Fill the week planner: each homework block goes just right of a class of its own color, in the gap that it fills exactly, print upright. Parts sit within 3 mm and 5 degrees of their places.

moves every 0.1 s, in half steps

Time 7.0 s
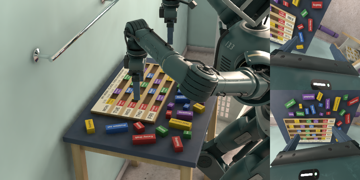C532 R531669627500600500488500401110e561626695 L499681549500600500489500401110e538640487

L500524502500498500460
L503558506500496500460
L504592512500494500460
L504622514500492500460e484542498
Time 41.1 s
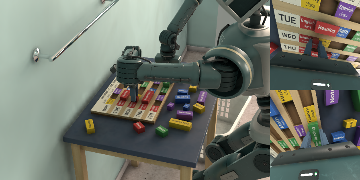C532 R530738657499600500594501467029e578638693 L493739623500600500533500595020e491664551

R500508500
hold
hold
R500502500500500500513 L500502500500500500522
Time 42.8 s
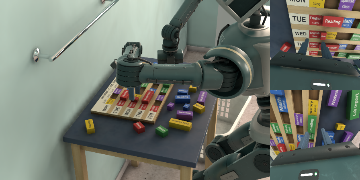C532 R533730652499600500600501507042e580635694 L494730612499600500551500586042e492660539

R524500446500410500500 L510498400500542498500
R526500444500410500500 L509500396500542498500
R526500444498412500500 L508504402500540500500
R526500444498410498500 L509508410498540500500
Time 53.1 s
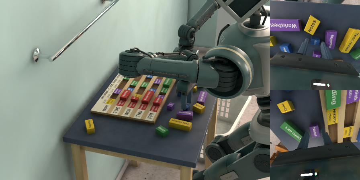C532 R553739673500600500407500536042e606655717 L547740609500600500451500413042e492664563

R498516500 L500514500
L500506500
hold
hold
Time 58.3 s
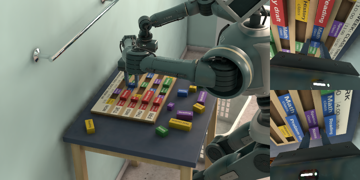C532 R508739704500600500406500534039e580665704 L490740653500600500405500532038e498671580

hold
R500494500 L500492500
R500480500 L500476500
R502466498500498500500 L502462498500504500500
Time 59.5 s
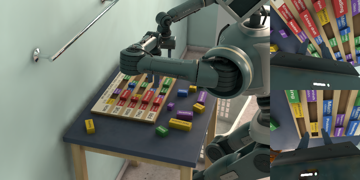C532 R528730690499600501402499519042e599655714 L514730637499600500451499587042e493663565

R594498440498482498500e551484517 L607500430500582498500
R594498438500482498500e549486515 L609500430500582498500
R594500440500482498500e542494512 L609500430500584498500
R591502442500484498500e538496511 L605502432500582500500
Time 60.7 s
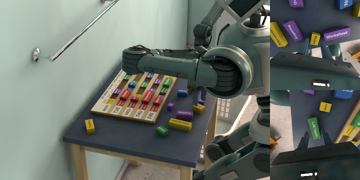C532 R569735664500600500400500491042e613654719 L560735607500600500572500569042e495666573

R500500500
hold
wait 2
R500510500 L498508502
R500520500 L498520502
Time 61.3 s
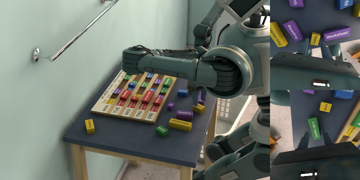C532 R569735664500600500400500491042e612655719 L560736607500600500572500569042e495666573

R500528500 L500528500
R500530500 L500530500
R500524500 L500522500
R500514500 L500514500
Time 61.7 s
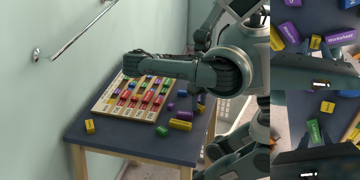C532 R569742664501600500400501491042e611658719 L560742607500600500572500569042e495670573

R500506500
L500502500
hold
hold
R500500500498502500475 L500500500500500500475
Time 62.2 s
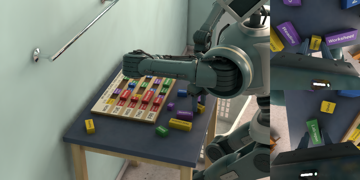C532 R569743664500600500400500491042e610658719 L560743607500600500572500569041e495671573

hold
R500500500500500500500
hold
hold
hold
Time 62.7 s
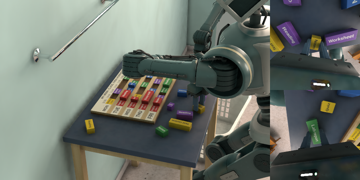C532 R569743664500600500400500492029e611659719 L560743607500600500572500569029e495671573

R500486500 L500486500
R500460502e512472498 L500460500
R496444503 L496444503500494500500
R490446501500502500500 L488448504500486500500
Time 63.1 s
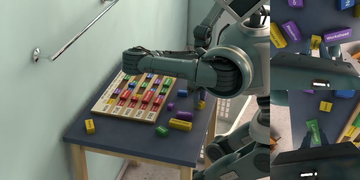C532 R568735665500600500400500492029e613654719 L560735608500600501571500570029e495666572

R470464504500506500500 L463464511498468500500e491466467
R443480510500512500500 L428478521498446500500e488478443
R417492516500516500500 L395490531500428500500e485492423
R404498518500516500500 L374498536500420500500
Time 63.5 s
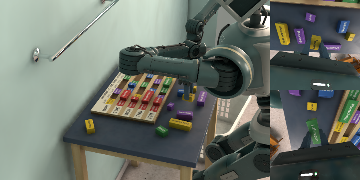C532 R557730667500600500400500500029e608651717 L546730612500600500541500591029e492662561

R396500519500516500500 L366500540500418500500
R392500520500518502500e431500472 L362500540500418502500
R392500520500518502500 L362502540500420502500
R392502520502516502500 L362502540500418502500
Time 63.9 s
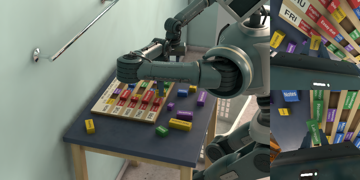C532 R535730671500600499401500513029e594652711 L517730620501600500482500598029e491663551

R394502521500516500500 L364502540500418502500e501500506
R394502521500516500500 L364500540500420502500
R398504519500516502500 L369502541500422502500
R406510518502516502500 L380510538498424502500
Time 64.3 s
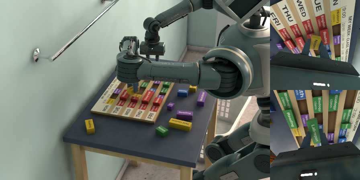C532 R515730675501600499403501523029e579657702 L491730627501600500434500575029e491664554

R423516515502514502500e449520455 L403518530498434502500
R443524510500512502500e458522462 L428524522500448502500
R463526507500508502500 L452526515500464502500
R480522505 L475524510500480502500
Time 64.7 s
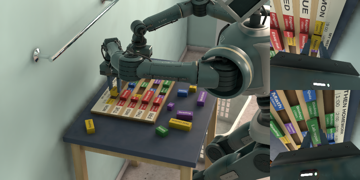C532 R500734677500600499405501532029e570662694 L472734633501600500408501539029e492667562

R490510503 L493514507500492502500
R498504500 L498506502
R500502500500502500500
hold
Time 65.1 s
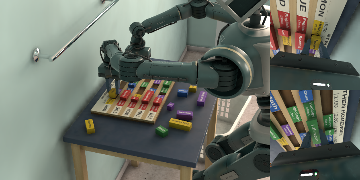C532 R498736678500600500406500533029e569663693 L470736634500600500406500533029e492669563

hold
R500498500
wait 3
R500500502 L502502500500498500500
R500502502502498502500 L502504500
R500508502 L500510500500498498500
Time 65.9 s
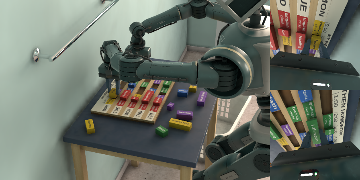C532 R498736678500600500406500533029e570663693 L470737634500600500405500533029e492669563

R500514500 L500514500
R500516500 L500516500
R500514500 L500512500
L500508500
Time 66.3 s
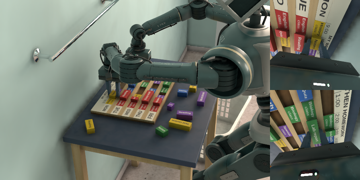C532 R498739678499600500406499533029e569665693 L470740633501600500405501532029e493671564

hold
R500502500
hold
R500502500500500500510 L500502500500500500513
R500502500500500500508
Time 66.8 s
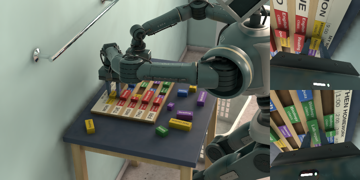C532 R498739678499600500406499533033e569665693 L470740634500600500405500532036e493671564

hold
hold
R500498500 L500498500
R500482500 L500484500
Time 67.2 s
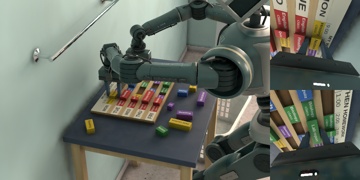C532 R498739678499600500406499533037e569665693 L470740634500600500405500532042e493671564

R500466500500502500500 L502466500500502500500
R506458497500508500500 L505454493500508500500
R515460492500516500500 L512454484500520500500e497470476
R536472481500532500500 L529468461504544497500e492478447
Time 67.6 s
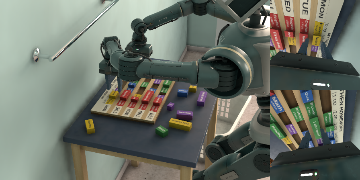C532 R500731677499600500409499541037e571660695 L472731631500600500410500543042e492666561

R558486471500548498500 L547484437505568495500e492488416
R577496461500558498500 L563496416505580495500e496498400
R589498457500562498500 L571500407505582493500e503500394
R594500454500564498500 L577500402505584491500e511504391
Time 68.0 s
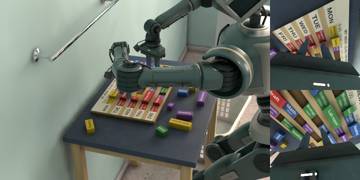C532 R515730669500600501430499571037e579653701 L484730616504600503441500581042e491665541

R592500452500564500500 L576500400505586489500e516504403
R592500452500564500500 L576500400503584490500e523504406
R592498454498564498500e530468510 L576500400501584490500e526504415
R592500454498564498500 L577502402499584490500e529504421
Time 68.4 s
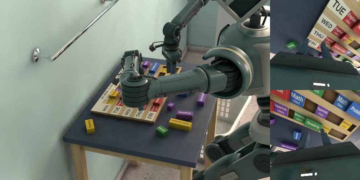C532 R537730658499600500475500597037e587647705 L502729592513599499507500600042e496666520

R590500455500564498500 L575500402499586490500
R585506457500562498500 L570506409497582490500
R573510463500558498500 L561510418495576493500
R558516471500548498500 L547518437495562495500
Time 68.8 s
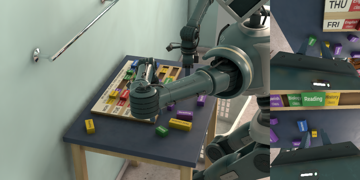C532 R554732649500600500518500598037e590642705 L516731574514598489561500580042e502667507

R543520478500536498500 L534522455495548495500
R524518486500522498500 L521520475497530496500
R509514495500510500500 L508514489500514498500
hold
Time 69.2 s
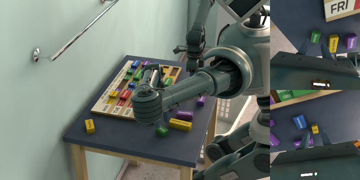C532 R558735647500600500532500595037e588643705 L519735569514598485575500566042e504669504

hold
R500500500 L500500500
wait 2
R500510500 L500510500
R500520500 L500520500
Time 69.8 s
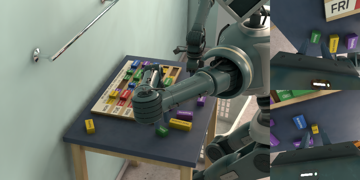C532 R558736647500600500531500595037e588643705 L519735569514598485575500567042e504669504

R500528500e487512496 L500528500
R500530500e488512498 L500530500
R500524500e490512497 L500524500
R498514500 L498514500
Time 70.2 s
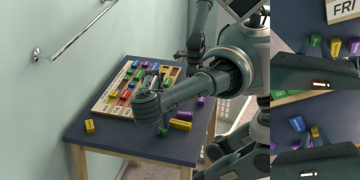C532 R558742647500600500531500595037e585646704 L519741569514598485574500567042e504671505

L500506500
R500502500
hold
hold
R500500500498500500476 L500500500500500500475
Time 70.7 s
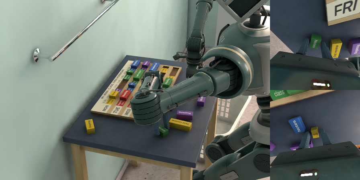C532 R558742647500600500531500595037e585647704 L519742569514598485574500567042e504671505

hold
hold
hold
hold
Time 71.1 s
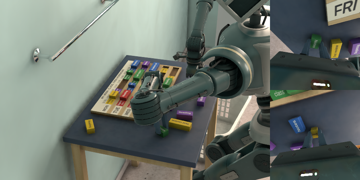C532 R558742647500600499531501595020e585647704 L519742569514598485574500567029e504671505

hold
R500496500 L500496500
R500472502502500500490 L500472500
R500450502 L500448502500498500500
R499446504500492500500 L499446506498492500500
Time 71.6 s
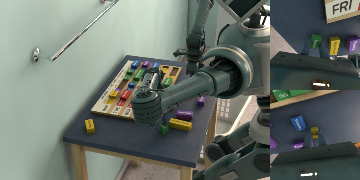C532 R558737647500600500531500595020e587644704 L519736569514598485574500567029e504670504

R495456509500478498500 L496456517498486500500
R489472520500454498500 L496472539500470500500
R481486533498430500500e527500516 L493486564500454500500e471486551
R476496544498418502500 L490496584500446500500e464486572
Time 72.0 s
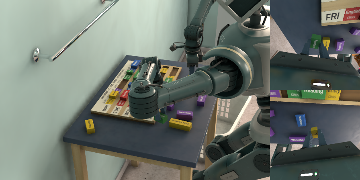C532 R556730651500600500500500600020e593641707 L519730577517598488558500581029e500667510

R475500550500416502500 L490500596500444500500
R473500552500414502500 L488500601500442500500
R471500551500412500500 L488500599500444500500
R471502551500412500500 L490500598500444500500
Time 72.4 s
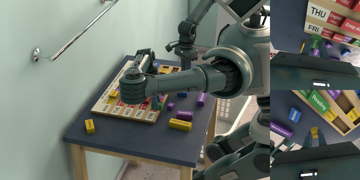C532 R551730661500600499448500585020e598645711 L516729595520598494525501597029e494666527

R471502551500412502500e516512512 L490500600502442502500
R473500552500412502500e516510510 L488500601502442502500
R473500550500412502500e511512508 L488500601500442500500
R473500550500412500500e509516509 L488502601500442500500
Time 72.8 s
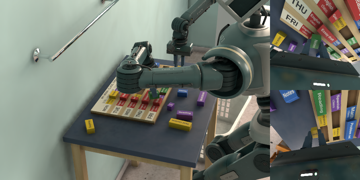C532 R544730673500600500404500529020e602648714 L514729620520598504477501597029e491667544

R471500553500412500500e507514507 L490500598500444502500
R473500550500412500500e505514505 L490500598500444502500
R473500550500412502500e505514505 L488500601502442500500e509494577
R473500552500412502500e505514505 L488500599502442500500
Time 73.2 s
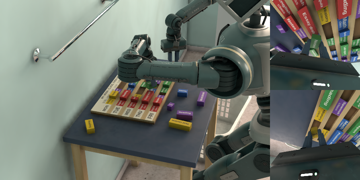C532 R539730683500600500404500473020e603651715 L512730639517598511444501583029e492666561

R471502553500412500500e496518503 L488500599500442502500
R474508546500416500500e494516501 L489506591500444502500
R478512542500420502500e490516499 L490512582502448502500
R482520531500434502500 L491522562502458500500
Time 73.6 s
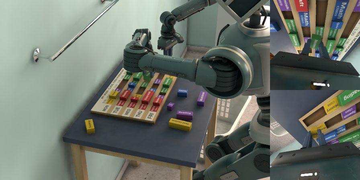C532 R534732695500600500443500418020e602655715 L509731661510598518413500549029e497666577

R487524522500450500500 L494526543500468500500
R492524513500470500500 L496524525500480500500
R497516507500486502500 L498516512500490502500
R500508502
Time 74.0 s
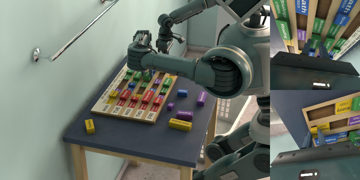C532 R532736698500600500466500406020e601658716 L508735668507598519406500533029e500669583

R500502500500498500500
hold
hold
R500500500
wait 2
R500502500 L500502500
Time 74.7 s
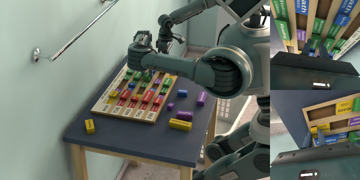C532 R532736698500600500467500406020e601658716 L508736667506598519406500533029e500669583

R500506500 L500506500500502500500
R500510500 L500512500
R500514500 L500514500
R500516500 L500514500
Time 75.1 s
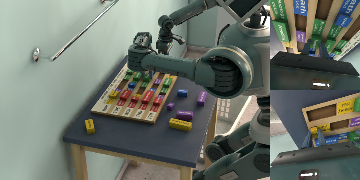C532 R532738698500600500466500406020e600659716 L508738667507598519406500534029e500670583

R502522500 L498514502
L498510502
hold
hold
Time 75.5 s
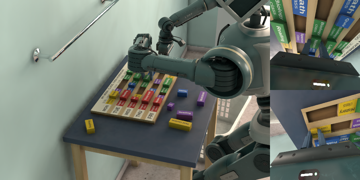C532 R532740698500600500466500406020e600660716 L508739667507598519406500534029e500671584

hold
R500500500
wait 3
R500500500500500500511 L498504500500500500513
hold
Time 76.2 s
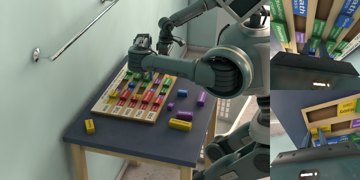C532 R532740698500600500467500406029e600660716 L508740667507598519406500534034e500671584

hold
hold
R498494502 L502492500
R498480502 L502476500
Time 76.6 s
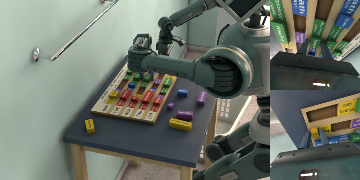C532 R532739698500600500467500406031e600660716 L508739668507598519406500534042e500671584

R502466502 L502462500
R508458503 L507456495
R521460505 L524462482498500500500
R546472510 L549476465494498501500
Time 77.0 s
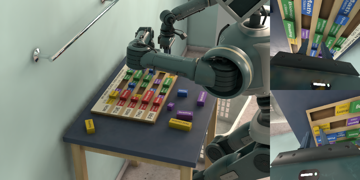C532 R534731699500600500467500406031e604656716 L510731666507598519406500534042e499667582

R571482516 L575488447492498501500e493468483
R588490522 L593496434490498503500
R594490523 L601500427490498503500
R598492524e602502509 L606502422488498504500
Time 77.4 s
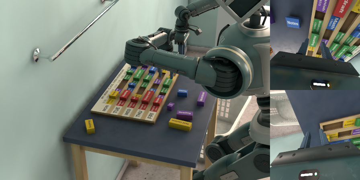C532 R554728703500600500466500406031e622656720 L532730651504599512405499532042e498661578

R594492521 L604500424488498502500
R588494520 L604500424488500502500
R575494517 L601502427488500502500e516482528
R555494514 L593508432490498501500
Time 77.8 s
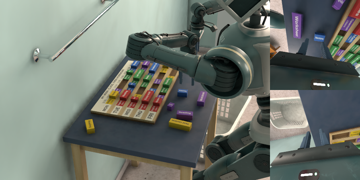C532 R570727707499600500467500406031e643659720 L551730637501600506405500532042e500657581

R538496509 L580514442490498501500
R521500505 L562522455492498501500
R508500503 L542524470
R502500502 L524520484498500500500
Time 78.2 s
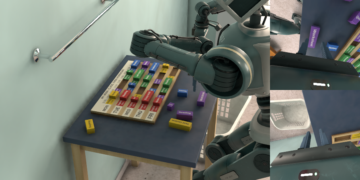C532 R576726708500600500467500406031e649661719 L565734626500600501405500530042e503658588

L509512495
L502506498
hold
L500500500
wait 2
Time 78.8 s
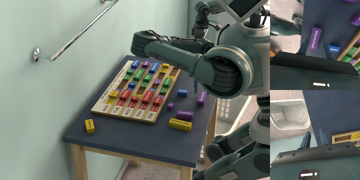C532 R576726708500600500466500406031e649661719 L566735626500600500405500530042e504659590

hold
L502510500
L502520500500502500500
L502528500
